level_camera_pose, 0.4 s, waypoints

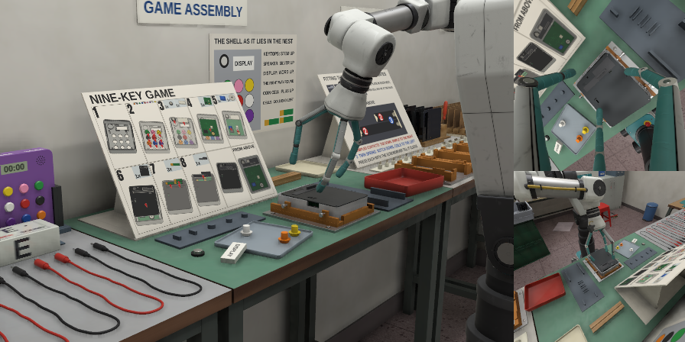R 131 282 1226, -30 92 25, 83 38 -41, 108, tips 0 -59 199, 54 31 200, -52 31 199. Camera 1151, 0 22 98, 100 -1 0
R533570556470592525583538459108t500500500i500500500m500500500

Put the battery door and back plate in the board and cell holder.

R532570557473594523595530488071t500520489i483490497m517490494
